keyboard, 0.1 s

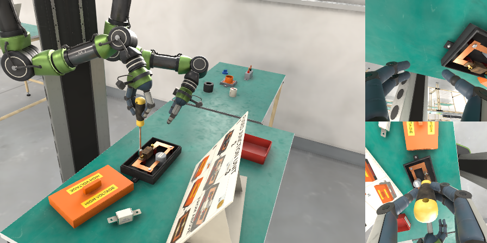R -116 457 862, -1 100 -1, -79 0 62, 22, tips 0 -21 145, 12 16 146, -12 20 145. L -14 583 1062, -40 91 8, -18 0 -98, 60, tips 0 39 137, 12 -38 139, -12 -38 139. Base. Camera 685, 3 49 87, 100 -6 0

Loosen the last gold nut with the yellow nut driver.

R> w1 e13 x15 L> x1
